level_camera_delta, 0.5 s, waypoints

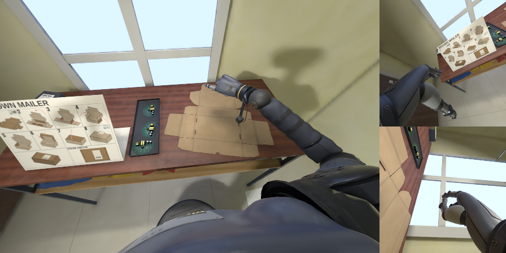R 145 406 538, -3 48 88, -95 -29 12, 0, tips 33 78 94, 29 110 122, 5 40 64, -10 37 58, -22 37 54. L -603 174 -101, 0 100 0, 28 0 -96, 96, tips 15 12 123, 21 -106 124, 4 -106 125, -13 -107 122, -28 -104 102. Base. Head -16 54. Camera 1407, 0 81 59, 100 0 0

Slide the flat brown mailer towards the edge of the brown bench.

R637558465439542520500t500500500m500500500r500500500l501500500 L500500500 B500500500
